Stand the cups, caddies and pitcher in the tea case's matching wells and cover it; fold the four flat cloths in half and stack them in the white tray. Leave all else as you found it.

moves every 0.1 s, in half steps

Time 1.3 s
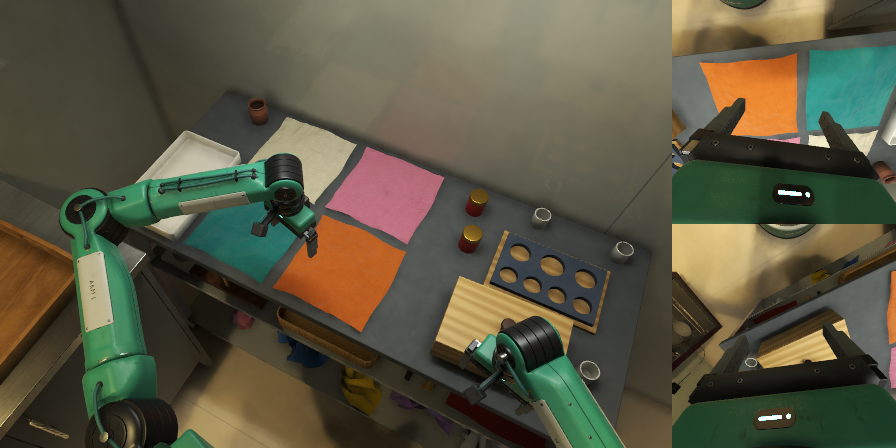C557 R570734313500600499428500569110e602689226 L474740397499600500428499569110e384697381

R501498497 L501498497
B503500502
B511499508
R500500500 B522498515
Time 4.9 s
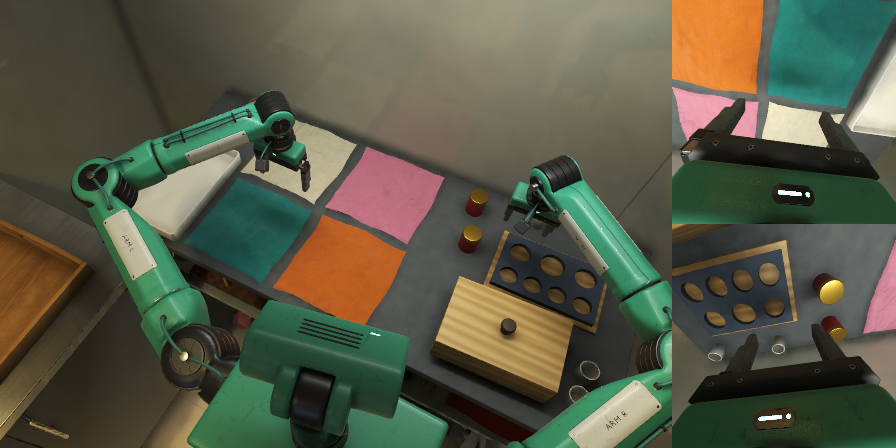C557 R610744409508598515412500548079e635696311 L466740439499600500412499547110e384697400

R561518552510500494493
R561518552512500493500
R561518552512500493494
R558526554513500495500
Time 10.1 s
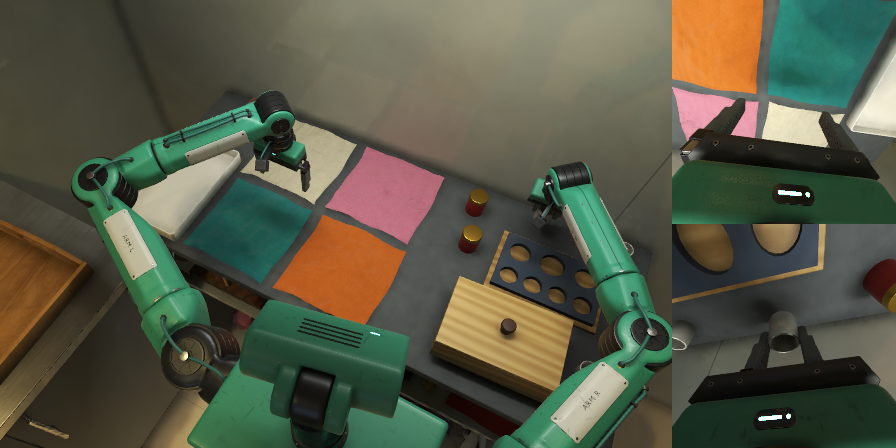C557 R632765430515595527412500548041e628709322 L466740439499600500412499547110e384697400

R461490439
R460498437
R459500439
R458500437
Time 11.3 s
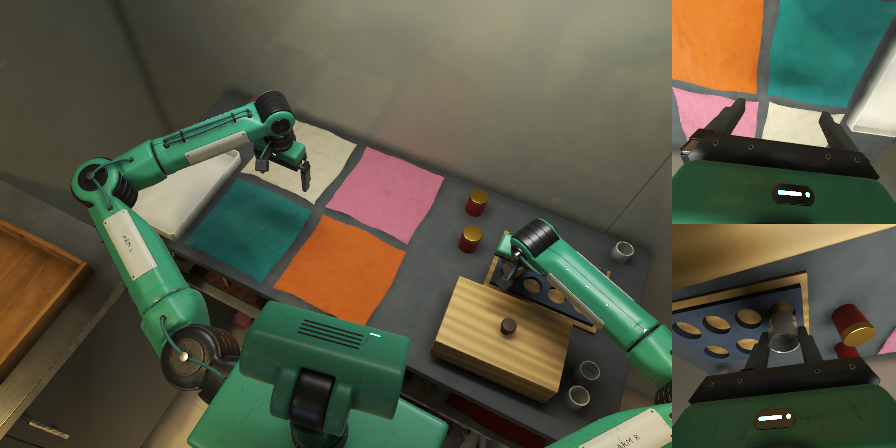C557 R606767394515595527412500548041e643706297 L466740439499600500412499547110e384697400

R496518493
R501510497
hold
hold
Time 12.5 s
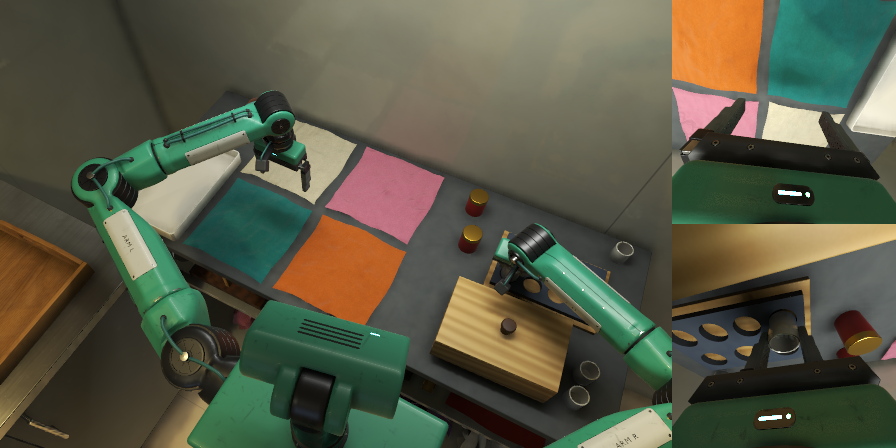C557 R606771394515595527412500548041e643708297 L466740439499600500412499547110e384697400

R499498498
hold
hold
R501500497
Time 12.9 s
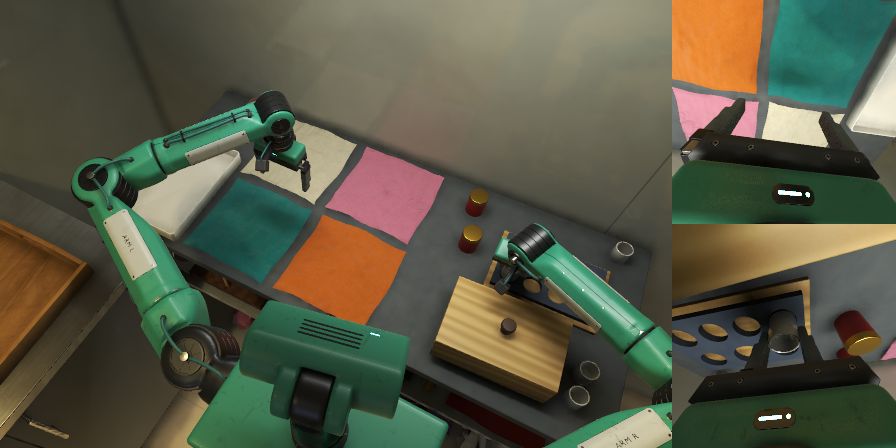C557 R606771394515595527412500548041e643708298 L466740439499600500412499547110e384697400

R501502497
R501504497
R499508498
R499512498
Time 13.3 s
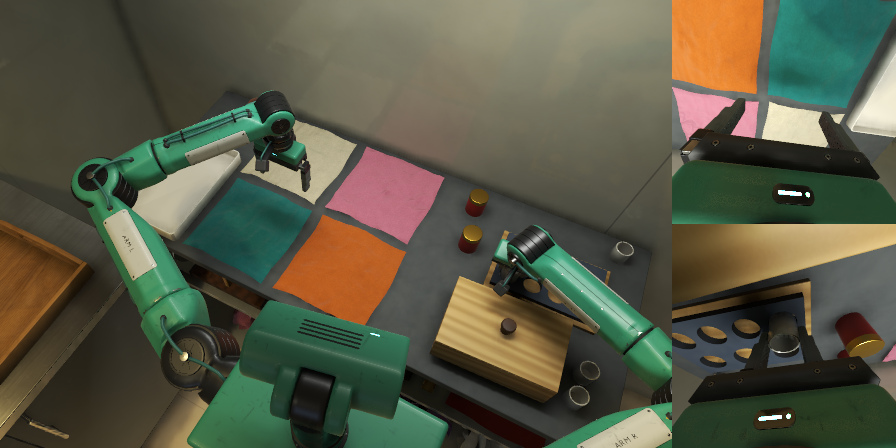C557 R606773394515595527412500548041e643708298 L466740439499600500412499547110e384697400

R501512497
R501510497
R499508498
R499506498
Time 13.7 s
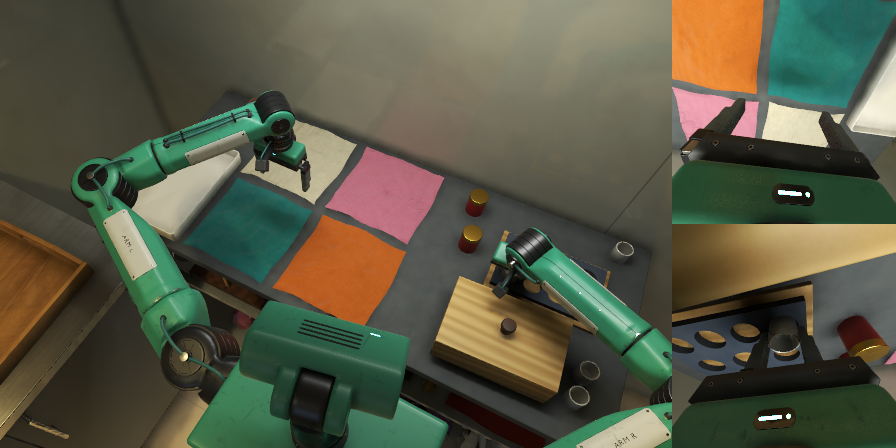C557 R606775394515595527412500548041e643709298 L466740439499600500412499547110e384697400

hold
hold
R499504498501500502519
hold
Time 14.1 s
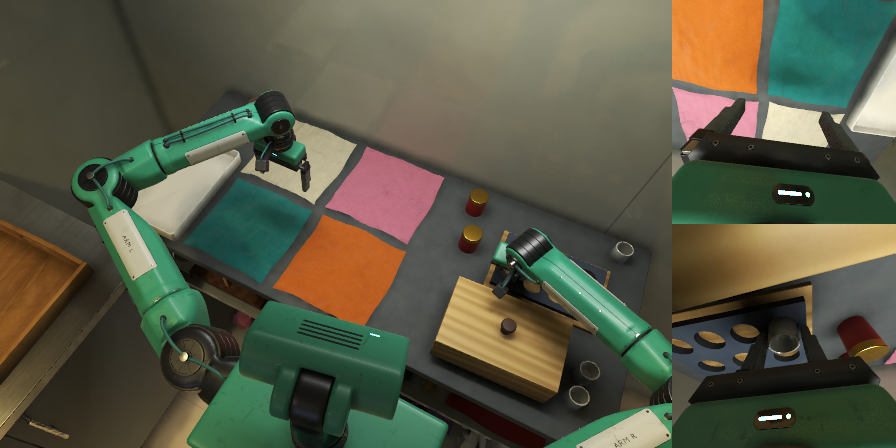C557 R606775394515595527412500548059e643710298 L466740439499600500412499547110e384697400

hold
R501496497
R501496497
hold
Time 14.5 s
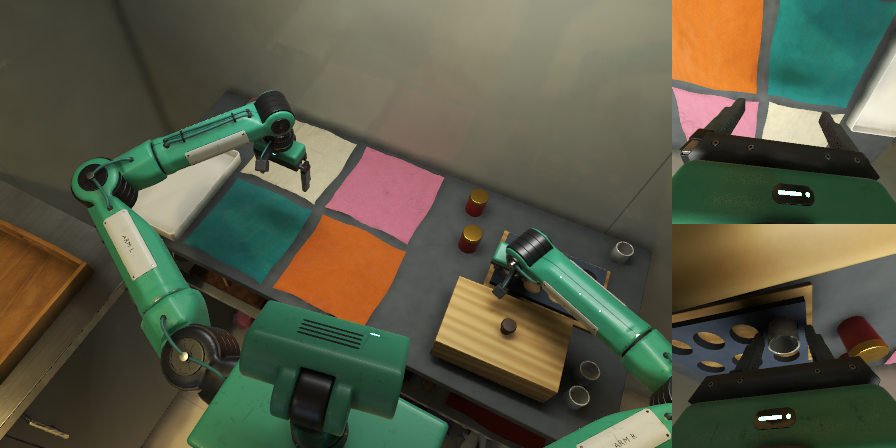C557 R606775394515595527412500548060e643710297 L466740439499600500412499547110e384697400

hold
R499490498
R501478497
R501458497
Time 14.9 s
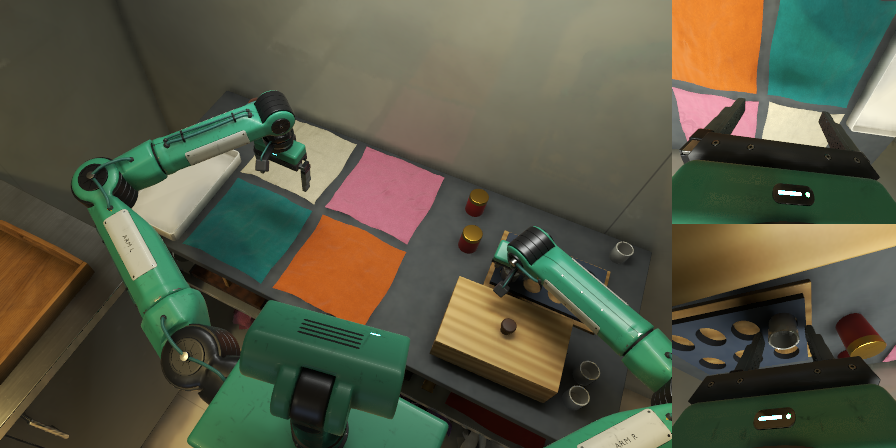C557 R607772394515595527412500548060e643709297 L466740439499600500412499547110e384697400

R506444499500500500503
R530446503
R555458509
R571474514
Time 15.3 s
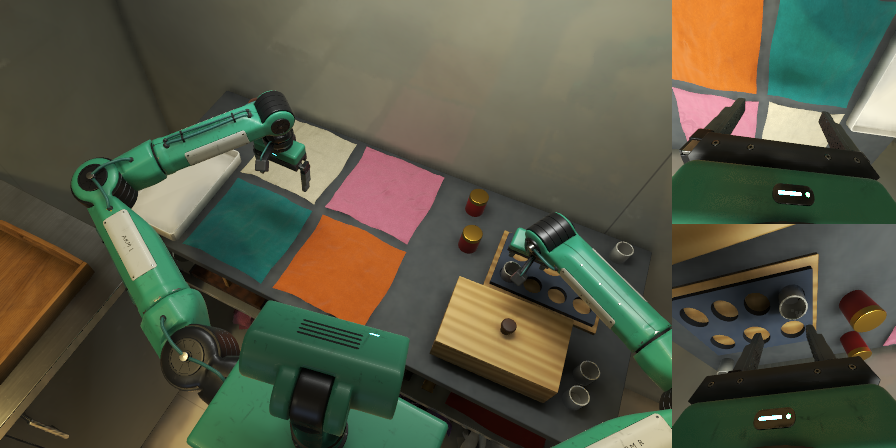C557 R615762395514595527412500548063e644705295 L466740439499600500412499547110e384697400

R578492514
R580500513
R580500513e501498497
R579498516
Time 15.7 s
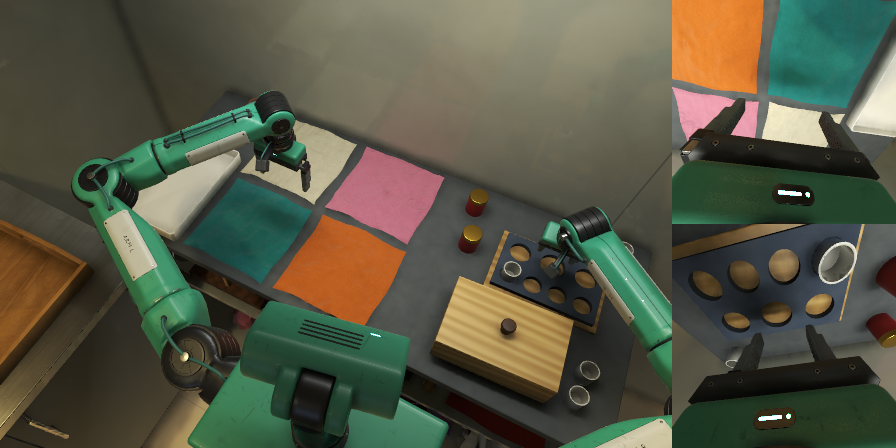C557 R633762399514595527412500548063e645705293 L466740439499600500412499547110e384697400

R579496516
R578496514
R580498513
R580498513
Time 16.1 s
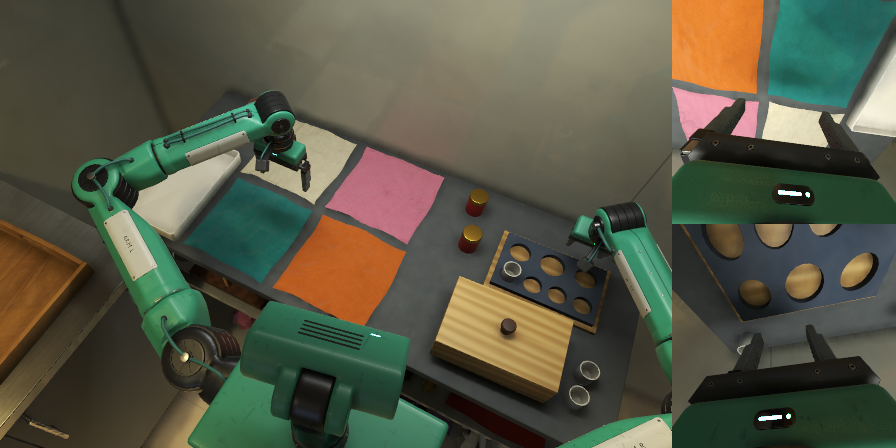C557 R651762402514595527412499548063e645706293 L467740439499600500412499547110e384697400

R581498515
R578498514
R578498514
R579498516
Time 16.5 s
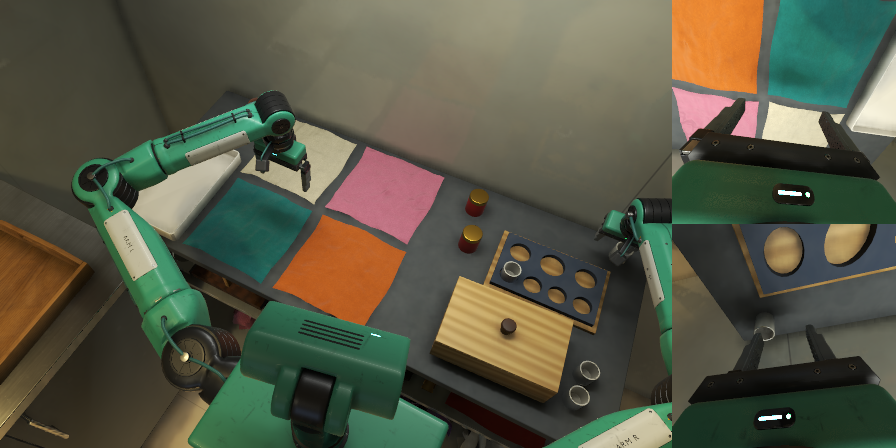C557 R669762406514595527412499548063e643708298 L467740439499600500412499547110e384697400

R579504516
R563528511
R541550506
R520558502
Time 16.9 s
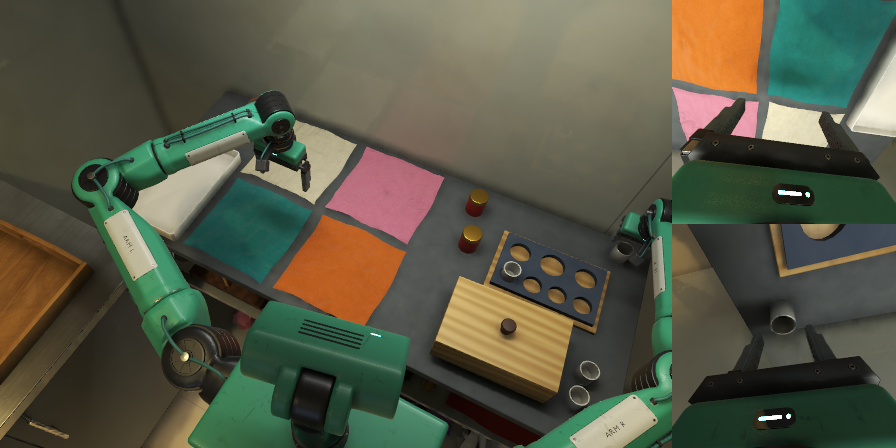C557 R681770408514595527412499548063e639712306 L467740439499600500412499547110e384697400

R506554499
R499540498
R499524498
R497510499
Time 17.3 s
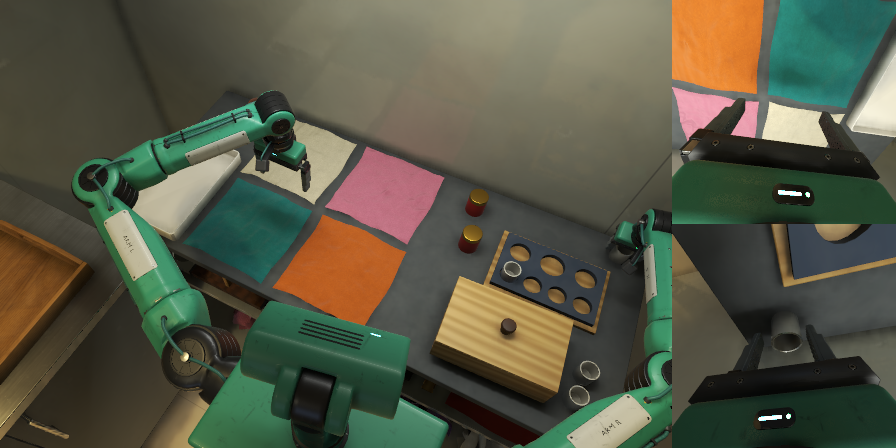C557 R681778408514595527412500548063e639716307 L467740439499600500412499547110e384697400

hold
R498498497
hold
R499498498500500500493
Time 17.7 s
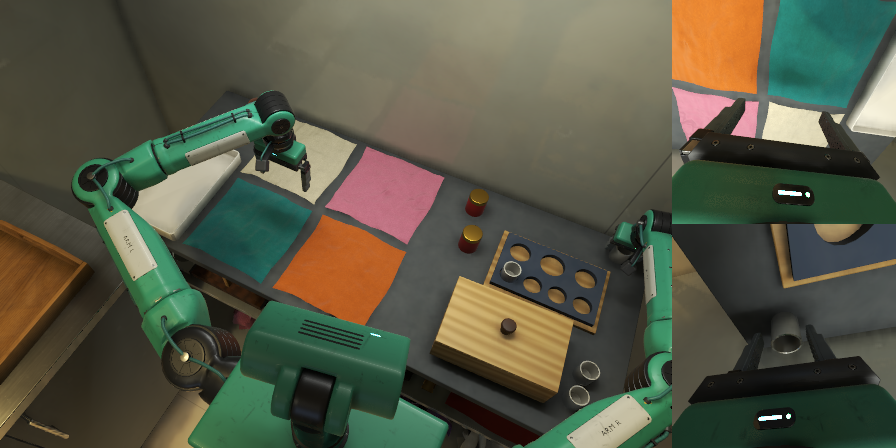C557 R681778408514595527412500548063e639717307 L466740439499600500412499547110e384697400

R497498499
R496496500500500500493
hold
hold
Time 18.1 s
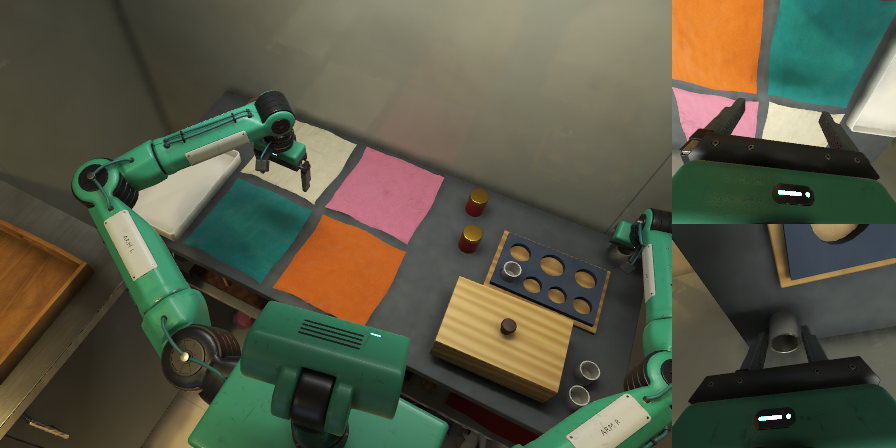C557 R681778409514595527412500548049e639716307 L466740439499600500412499547110e384697400

R498498497500500500493
hold
R499498498500500500493
hold
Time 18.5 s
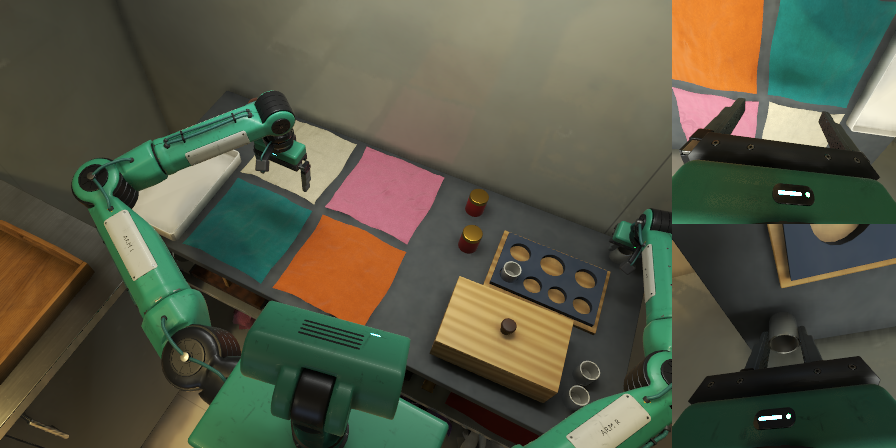C557 R681778409514595527412500548041e639716307 L467740439499600500412499547110e384697400

hold
hold
R499498498502500499493
R499498498502500499504
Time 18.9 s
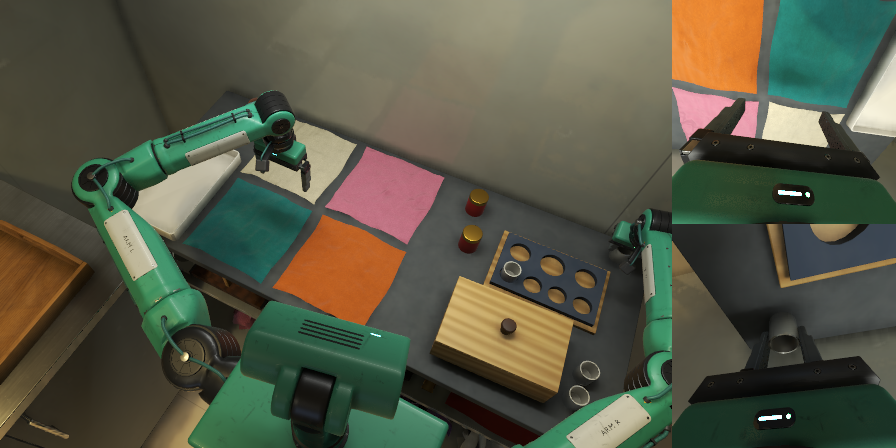C557 R681778409515595527412500548040e639716307 L467740439499600500412499547110e384697400

R498498497500500500500
hold
hold
hold
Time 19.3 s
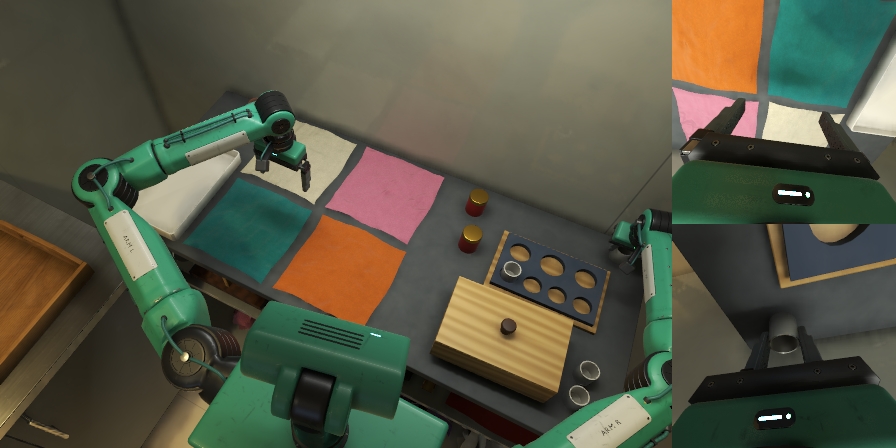C557 R681778409515595527412500548040e639716307 L467740439499600500412499547110e384697400

hold
R499490498
R499480498
R499462498
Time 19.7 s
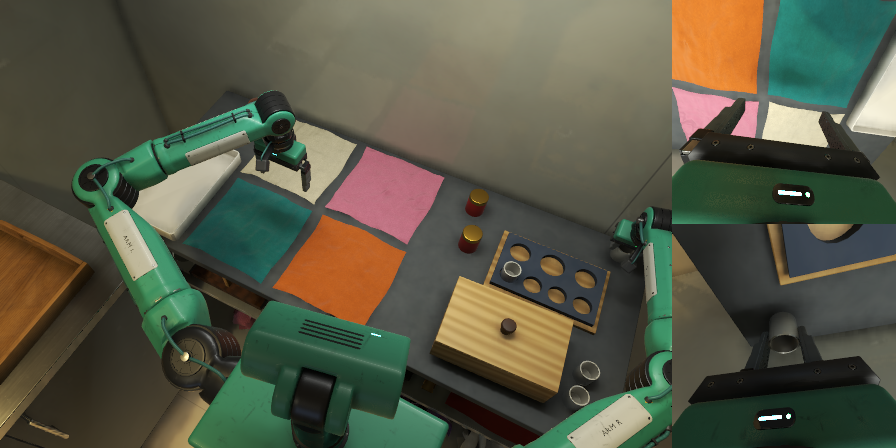C557 R681775409515595527412500548040e639716307 L467740439499600500412499547110e384697400

R496450493
R484446481
R473450467
R462470455
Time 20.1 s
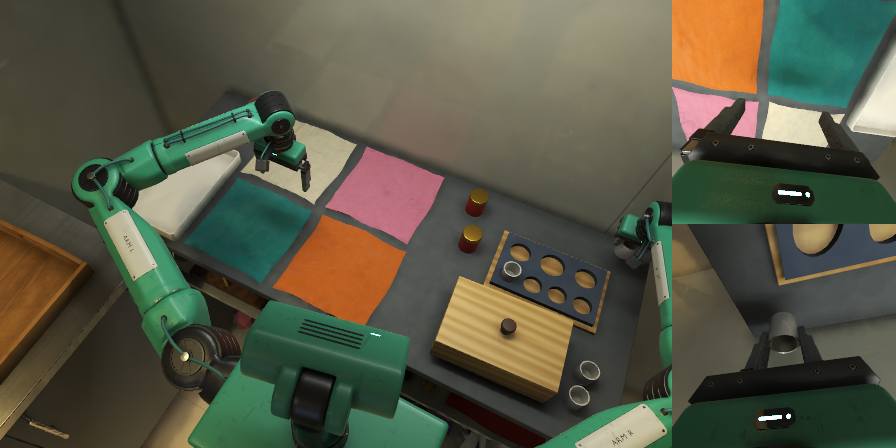C557 R676765404515595527412500548040e642710301 L466740439499600500412499547110e384697400

R453488449e523486442
R450498444
R450498444
R451500445
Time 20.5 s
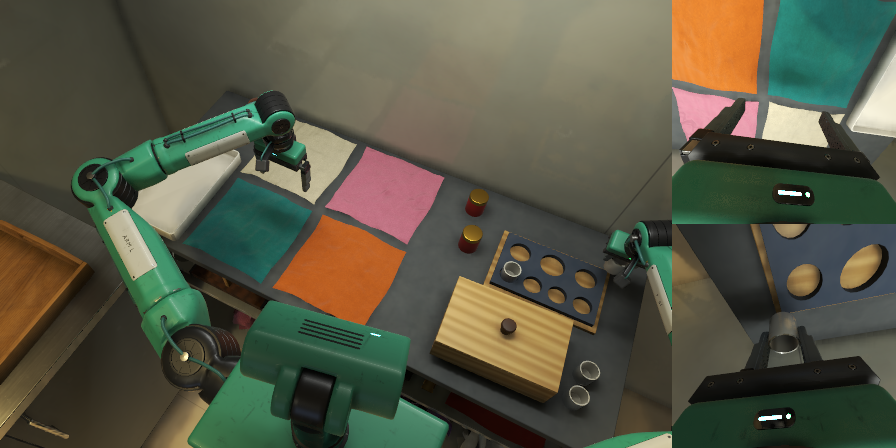C557 R665764393515595528412500548040e647708286 L466740439499600500412499547110e384697400

R450500448
R448500445
R448500445
R451500445
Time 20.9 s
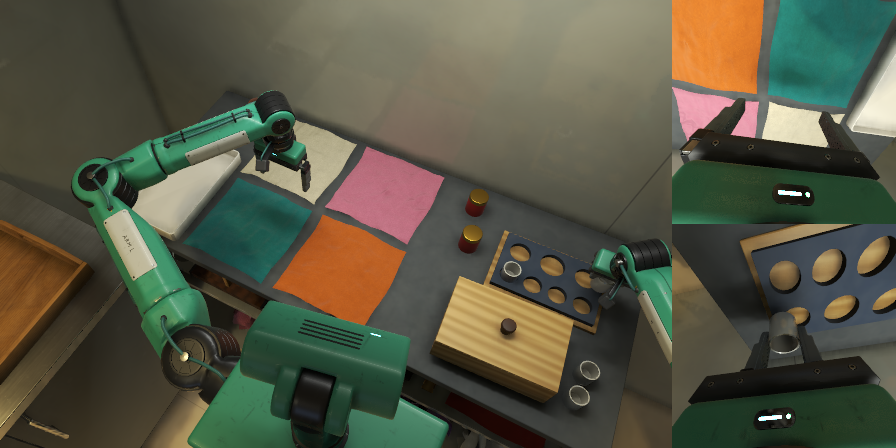C557 R654764381515595527412500548040e650708274 L467740439499600500412499547110e384697400

R453502449
R461510458
R472520468
R485522483
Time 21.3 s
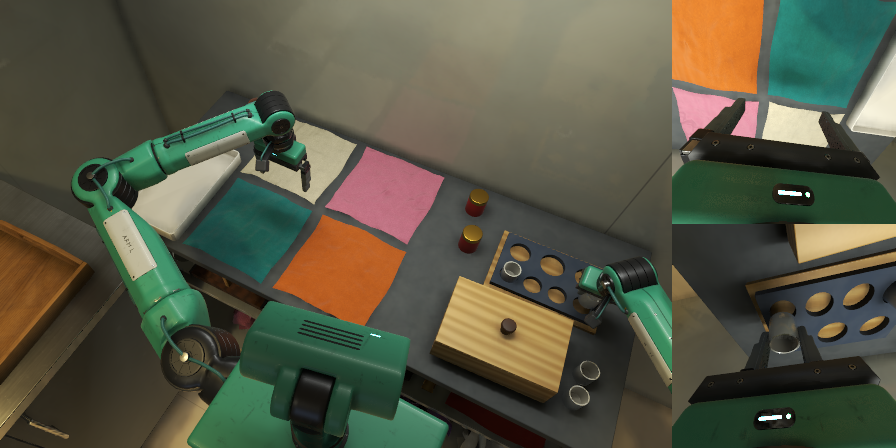C557 R647767373515595527412500548040e651709266 L467740439499600500412499547110e384697400

R494518494
R499510498
hold
hold
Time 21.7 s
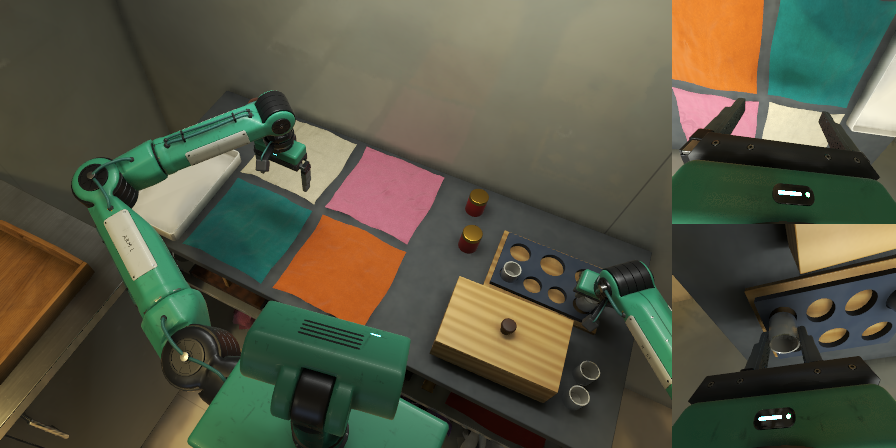C557 R647770373515595527412500548040e651710265 L467740439499600500412499547110e384697400

hold
hold
R497498499
R497500499
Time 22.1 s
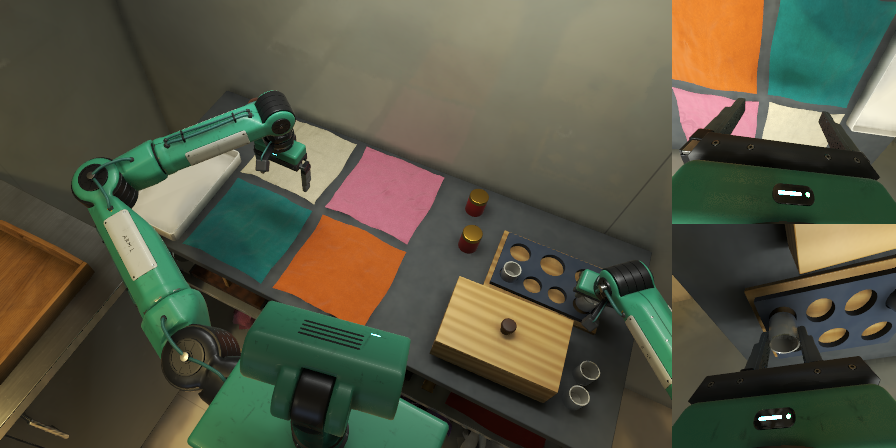C557 R646770373515595527412500548040e651710265 L467740439499600500412499547110e384697400

R497502499
hold
R497500499
Re499492503
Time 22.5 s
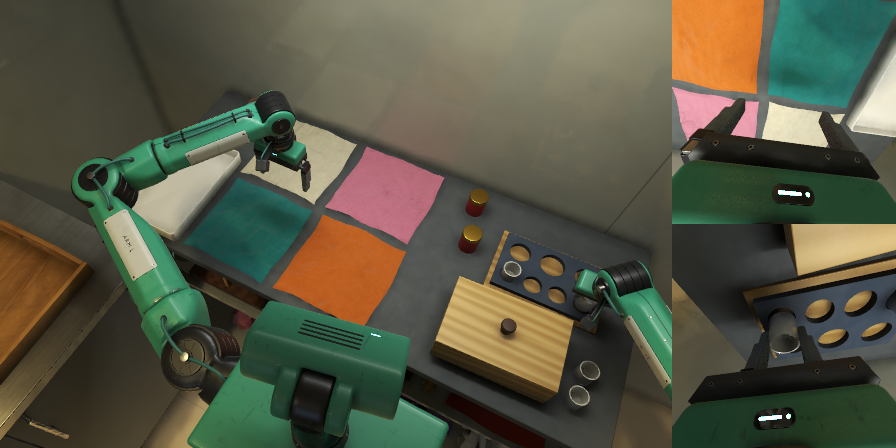C557 R646770373515595527412500548040e651710266 L467740439499600500412499547110e384697400

hold
hold
hold
R501500497
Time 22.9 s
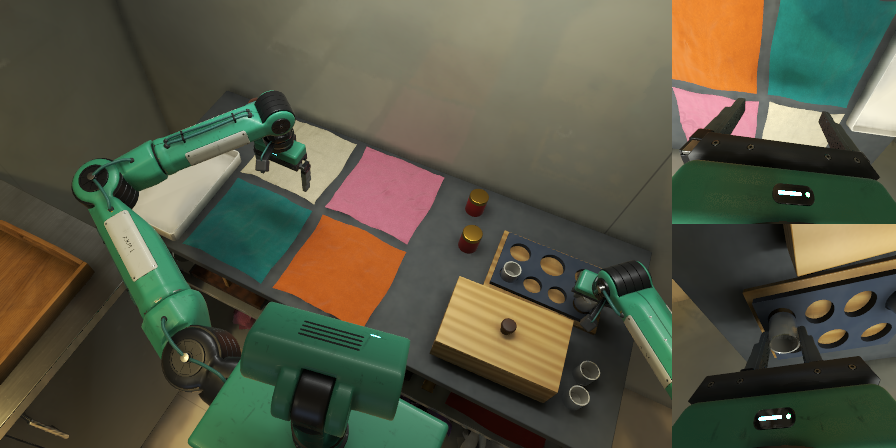C557 R646770373515595527412500548040e651709266 L467739439499600500412499547110e384698400

R500502496
R498504497
R499508498
R499510498
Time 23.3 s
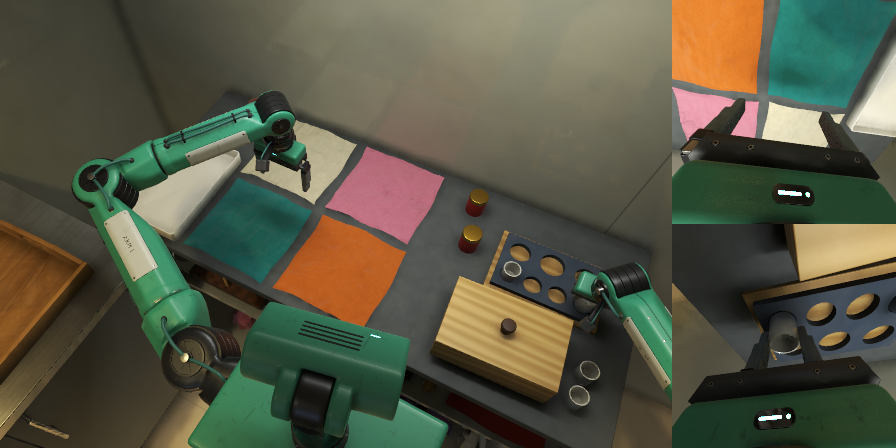C557 R646772373515595527412500548040e651710265 L467740439499600500412499547110e384698400

R499512498
R499512498
R499510498
R499506498
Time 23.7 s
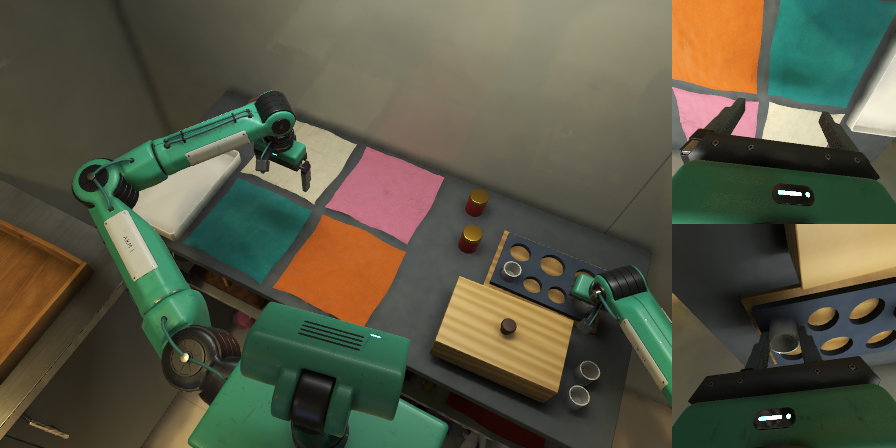C557 R646775373515595527412500548040e651711266 L467740439499600500412499547110e384698400

hold
hold
R501498497500500500519
hold
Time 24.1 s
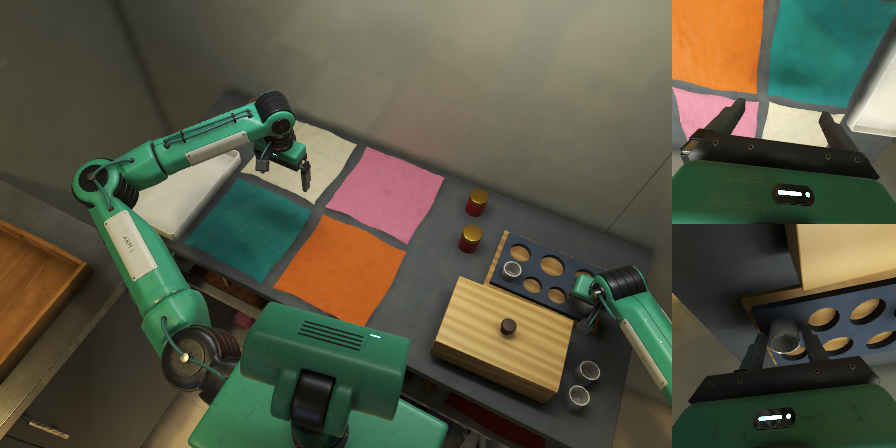C557 R646775373515595527412500548060e651711266 L467740439499600500412499547110e384698400

R499496498
hold
hold
hold
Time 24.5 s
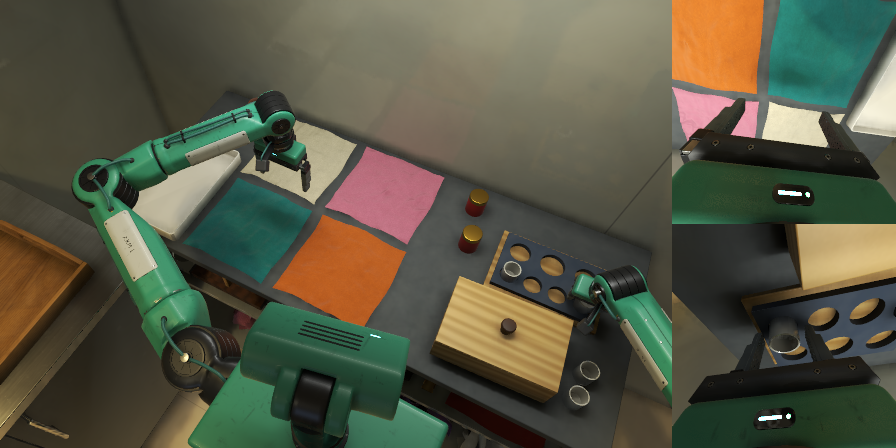C557 R646775373515595527412500548059e651711266 L467740439499600500412499547110e384698400

R499488498
R499476498
R501458497
R500444496
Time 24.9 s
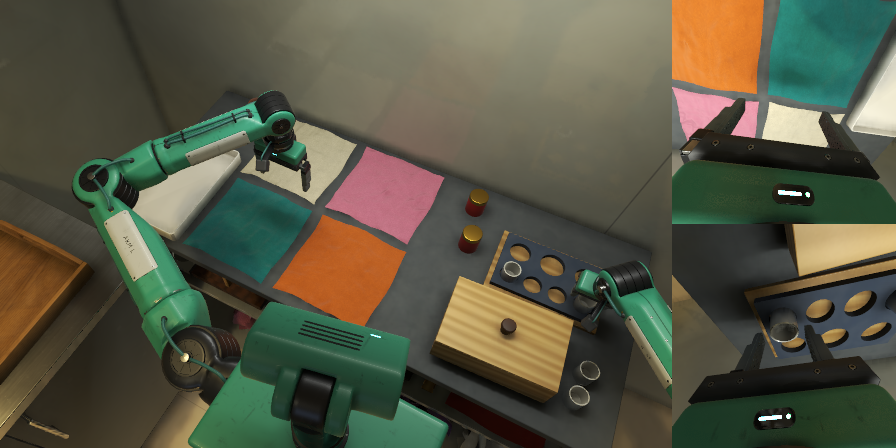C557 R646768373515595527412500548059e651709265 L467740439499600500412499547110e384698400

R495442484499506503500
R493450472496512505500
R492468463494520506500
R492484456493526509500
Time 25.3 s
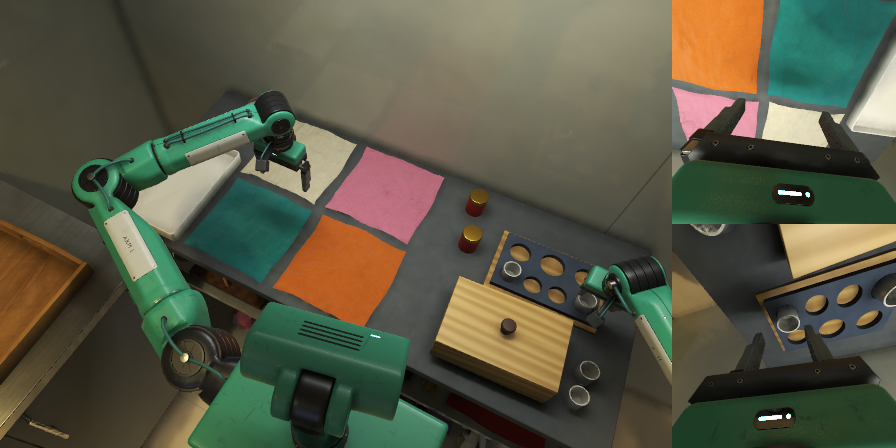C557 R645759366514596523419498558059e651706262 L466740439499600500412499547110e384698400

R491494450493526509500
R491498450493526509500
R489498451493526509500
R489498451492526510500e499496479
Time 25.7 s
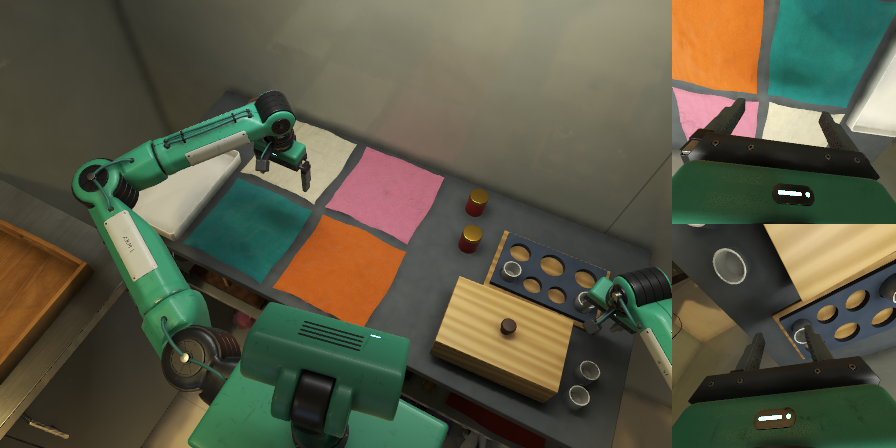C557 R643759355511598515432497573059e651707255 L467740439499600500412499547110e384698400

R488498449492526510500e499496475
R488498449493528509500e498498473
R488498449493528509500
R488496449492526510500
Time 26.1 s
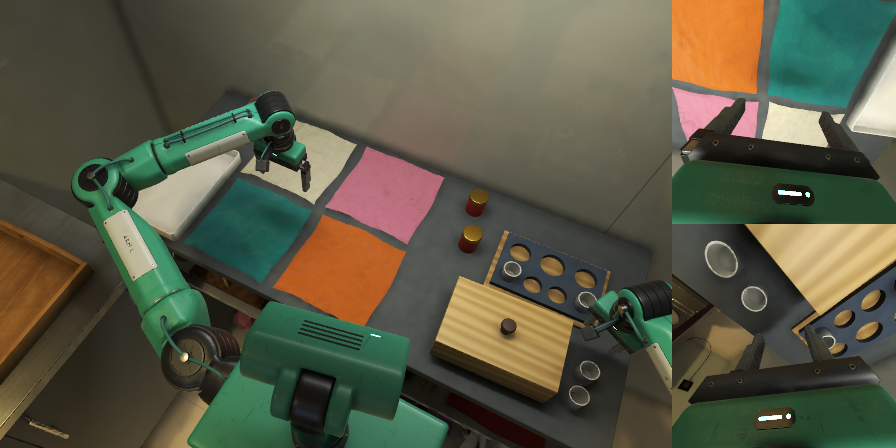C557 R640759344507599508449497586059e650706248 L467740439499600500412499547110e384697400

R489498451492526510500
R489500451493526509500
R488506456493526509500
R490516464493524509500
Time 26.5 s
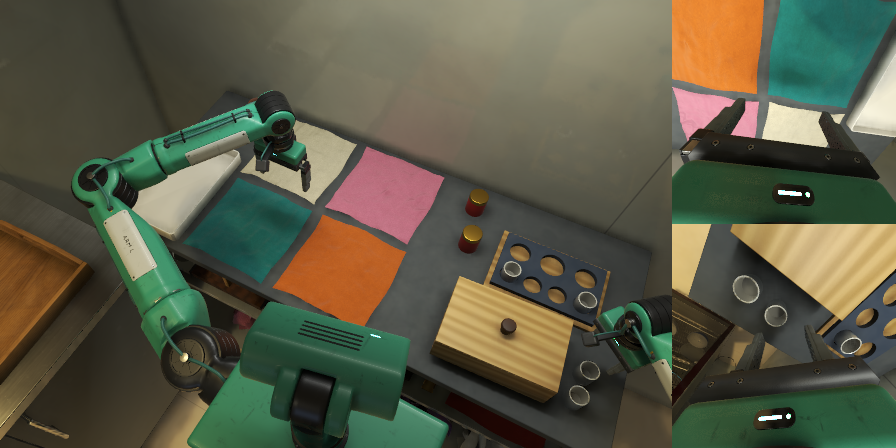C557 R638760334501600502468499595059e649707241 L467739439499600500412499547110e384697400

R493542476496514505500
R497568483
R499572491
R499562498
